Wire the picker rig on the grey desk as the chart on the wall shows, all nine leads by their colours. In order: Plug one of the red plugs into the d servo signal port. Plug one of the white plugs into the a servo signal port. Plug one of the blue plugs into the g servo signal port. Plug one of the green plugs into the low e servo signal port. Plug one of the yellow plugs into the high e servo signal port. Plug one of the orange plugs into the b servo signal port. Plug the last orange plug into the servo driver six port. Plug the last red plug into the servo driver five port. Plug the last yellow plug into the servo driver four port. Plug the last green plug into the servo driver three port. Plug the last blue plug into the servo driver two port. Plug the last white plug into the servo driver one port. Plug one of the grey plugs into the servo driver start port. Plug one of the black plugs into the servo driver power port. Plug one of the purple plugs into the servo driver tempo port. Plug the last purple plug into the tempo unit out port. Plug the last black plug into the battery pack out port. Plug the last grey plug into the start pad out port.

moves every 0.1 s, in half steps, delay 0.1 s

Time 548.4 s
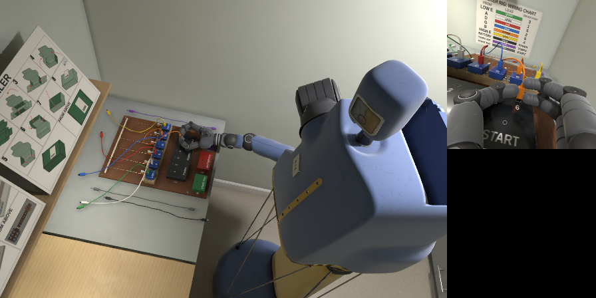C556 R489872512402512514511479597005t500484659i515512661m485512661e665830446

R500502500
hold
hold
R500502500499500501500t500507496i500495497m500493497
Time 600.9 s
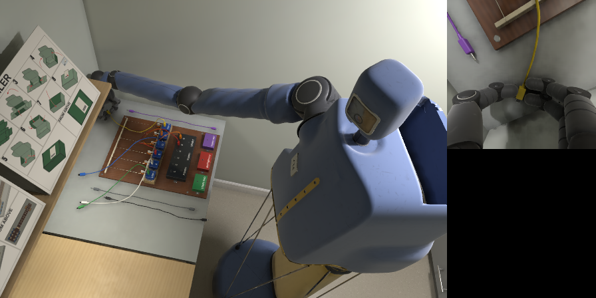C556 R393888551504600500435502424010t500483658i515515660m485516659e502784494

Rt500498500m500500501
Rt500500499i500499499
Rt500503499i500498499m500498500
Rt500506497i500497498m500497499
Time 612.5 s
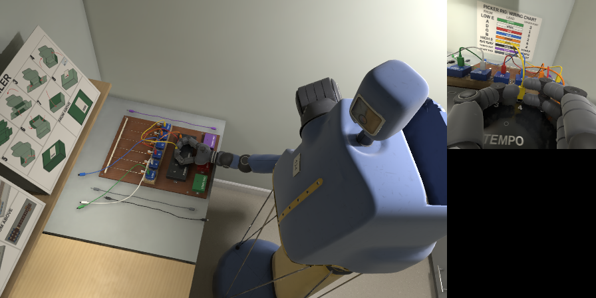C556 R486873493403506524523486596005t500485658i515512660m485514659e670826453

R499508501497498497500
R497508500499504499500
R497508500499502499500
R497510500500498497500
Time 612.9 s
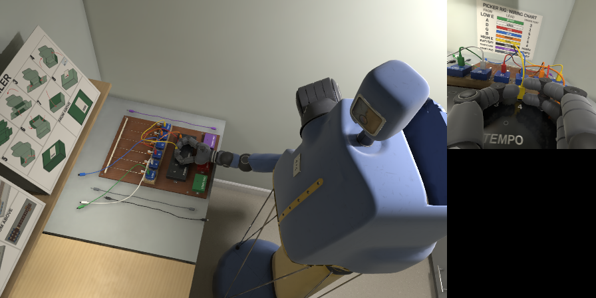C556 R486873493403508524523487596005t500485658i515512660m485514660e670826453

hold
hold
hold
R499508499t500512493i500491495m500490495
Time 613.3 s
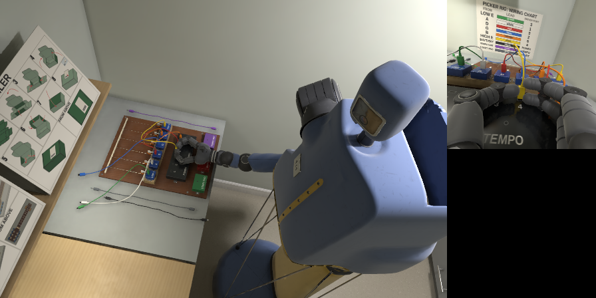C556 R485873493403509523522487597005t500485658i515512660m485513660e670826454

R499506499500500503500i500490495
R499506499500502503500
R500506497500504503500
R500506497499500501500
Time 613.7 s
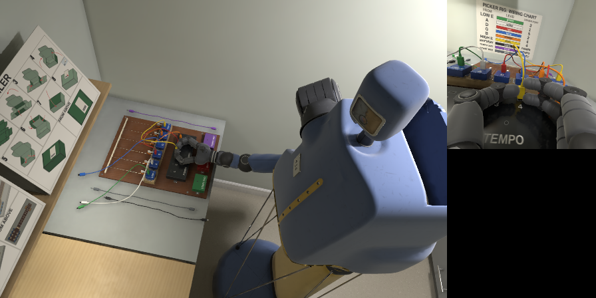C556 R486873493403508524523487596005t500485658i515512660m485514660e670826452

R499508499499494501500
R500508500499498499500
R499508499500504497500
R499510499
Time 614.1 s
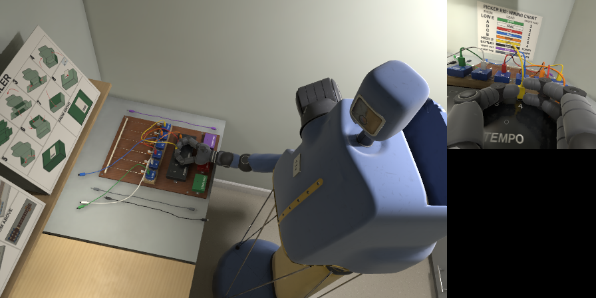C556 R486874493403508523522488597005t500485659i515511660m485513660e670826452

R499510499500500500500
R497508500500498500500
hold
R497508500
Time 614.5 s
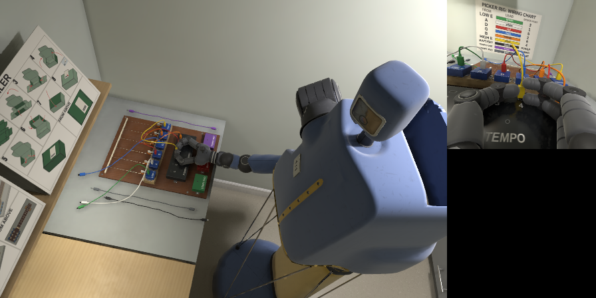C556 R486874493403508524523488597004t500485659i515511660m485514660e670826452

Rt500513492
hold
R499506501497500500500
R499506501493500502500
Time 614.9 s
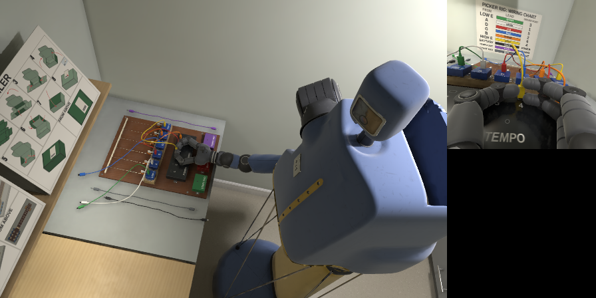C556 R486874493403508524523488597004t500485659i515511660m485514660e670826452

R499504501492500500500
R499506501492502500500
R499506501493498502500
R499508501496496502500
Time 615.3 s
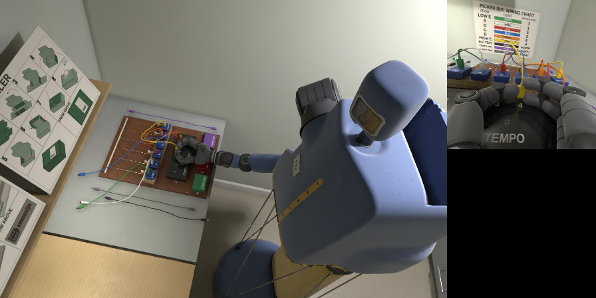C556 R486874493403509524523494597004t500485659i515511660m485514660e670826452

hold
R497510500500502500500
hold
R499512499
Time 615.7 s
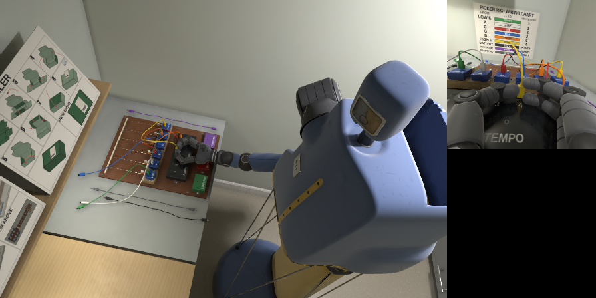C556 R486874493403509523523494597004t500485659i515511660m485513659e670826452

R497512500499498501500
hold
hold
R499508499500500500500t500511493i500492495m500491496
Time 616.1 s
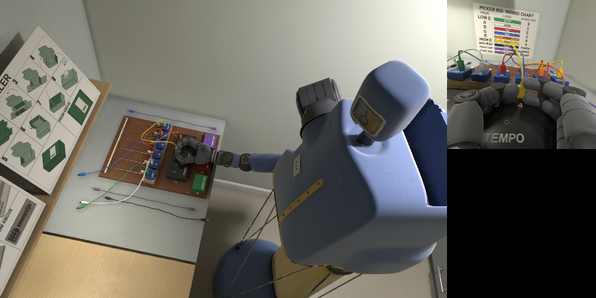C556 R486874493403509523522494597004t500485659i515511660m485513659e670826452

R499504499t500509494i500494496m500493497
R500502500503500500500t500508495i500495497m500494497
R500500500t500507496i500496498m500495498
R499500499507500498500t500506496i500497498
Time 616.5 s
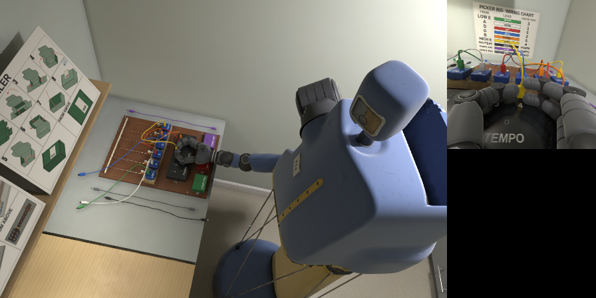C556 R486874493403509523523493597005t500485659i515511660m485513659e670826452

R499500499510500495500t500506497m500496499
R499500499513498495500t500505497i500497498
R500500500513498495500m500497499
R499500501513500495500i500497498
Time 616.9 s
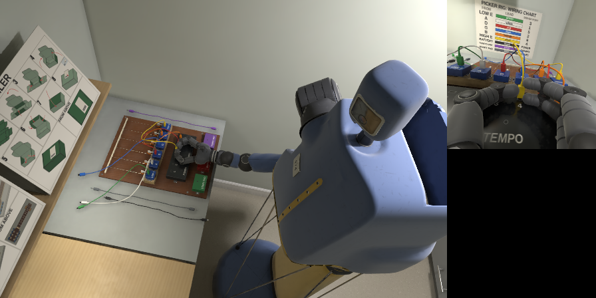C556 R486874493403510523522485597005t500484659i515511660m485513660e671826454

R499502501513500495500t500505497
R499502501508500497500
hold
Rm500498499
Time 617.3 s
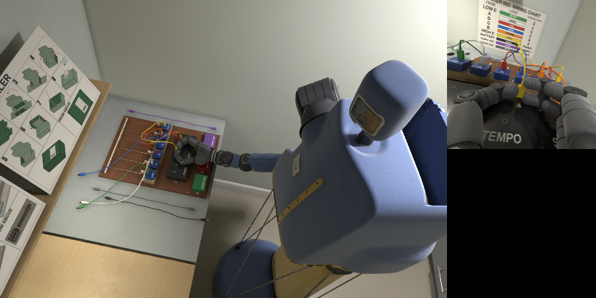C556 R486874493404511524521479595006t500484659i515512660m485513659e671825454

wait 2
Rt500506497i500495497m500497499
Rt500509495i500492496m500494498
R500504503499498499500t500512493i500491494m500493496
R500506503499496499500
R500506503497502500500m500493496
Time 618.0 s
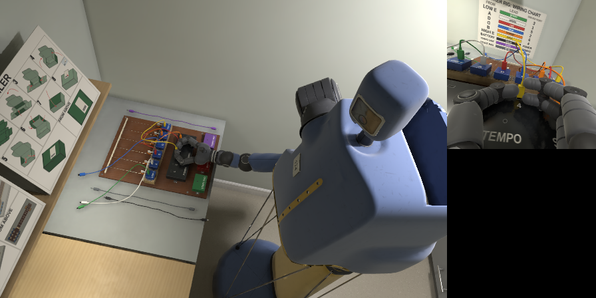C556 R486874493403512523520480596005t500484659i515512660m485512659e671825455

R500508503497506500500
R500510503499502499500
R499510504500496500500
R500510506500498500500e499498518
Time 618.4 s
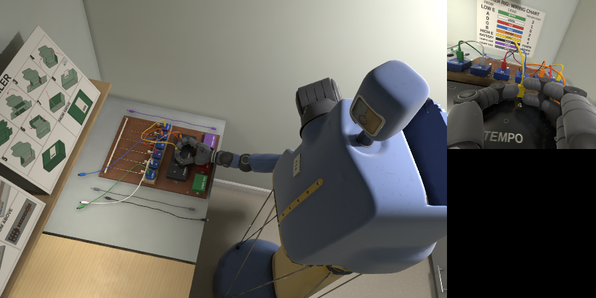C556 R486874493404512524521482596005t500484659i515511659m485513659e671825455

R499510504499502499500
hold
R500510503500502500500
hold
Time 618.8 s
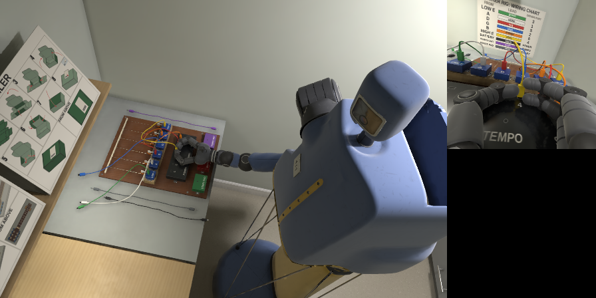C556 R486874493404512524521483596005t500484659i515511659m485513659e671826455

hold
hold
R499504501t500510494i500493496m500493497
R500498500500500500500t500509495i500494497m500494498
R499492499t500508496i500495498m500495498
